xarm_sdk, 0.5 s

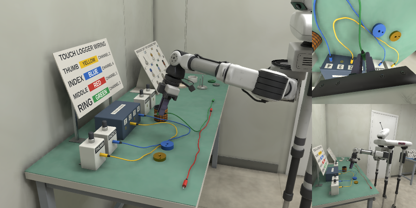R 713 204 125, 30 18 -94, -50 87 1, 12. Base. Camera 398 1232 563, 29 -89 -35, -95 -31 -1
arm.set_servo_cartesian([712.7, 204.1, 125.3, 179.5, 20.2, -150.3])
arm.set_gripper_position(89)
base.move(0.0, 0.0, 0.0)

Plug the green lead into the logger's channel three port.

arm.set_servo_cartesian([774.1, 158.8, 95.0, 179.8, 19.9, -171.4])
arm.set_gripper_position(4)
